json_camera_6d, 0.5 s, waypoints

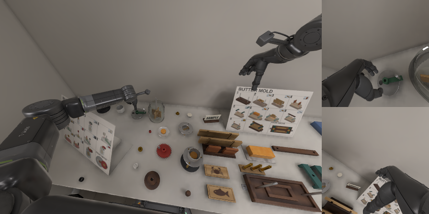R 371 -117 457, 0 70 72, 13 -71 69, 96, tips 15 -12 123, 21 106 124, 4 106 125, -13 107 122, -28 104 102. L -183 -6 764, 0 70 71, 31 68 -67, 44, tips 15 -17 124, 24 -77 125, 6 -77 125, -10 -40 66, -21 -39 59. Base. Head 7 46. Camera 651, 0 -69 -72
{"right": {"position": [0.371, -0.117, 0.457], "rotation": [-0.992, -0.091, 0.091, 0.129, -0.712, 0.690], "gripper": 0.096, "thumb": [0.015, -0.012, 0.123], "index": [0.021, 0.106, 0.124], "middle": [0.004, 0.106, 0.125], "ring": [-0.013, 0.107, 0.122], "little": [-0.028, 0.104, 0.102]}, "left": {"position": [-0.183, -0.006, 0.764], "rotation": [0.952, -0.217, 0.217, 0.307, 0.677, -0.669], "gripper": 0.044, "thumb": [0.015, -0.017, 0.124], "index": [0.024, -0.077, 0.125], "middle": [0.006, -0.077, 0.125], "ring": [-0.010, -0.040, 0.066], "little": [-0.021, -0.039, 0.059]}, "base": [0.000, 0.000, 0.000], "head": [0.124, 0.799]}

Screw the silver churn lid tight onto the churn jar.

{"right": {"position": [0.371, -0.117, 0.456], "rotation": [-0.992, -0.092, 0.091, 0.129, -0.713, 0.689], "gripper": 0.096, "thumb": [0.015, -0.012, 0.123], "index": [0.021, 0.106, 0.124], "middle": [0.004, 0.106, 0.125], "ring": [-0.013, 0.107, 0.122], "little": [-0.028, 0.104, 0.102]}, "left": {"position": [-0.185, -0.006, 0.781], "rotation": [0.946, -0.232, 0.226, 0.324, 0.679, -0.659], "gripper": 0.044, "thumb": [0.015, -0.018, 0.124], "index": [0.023, -0.076, 0.125], "middle": [0.006, -0.077, 0.125], "ring": [-0.010, -0.040, 0.066], "little": [-0.021, -0.039, 0.059]}, "base": [0.000, 0.000, 0.000], "head": [0.124, 0.796]}
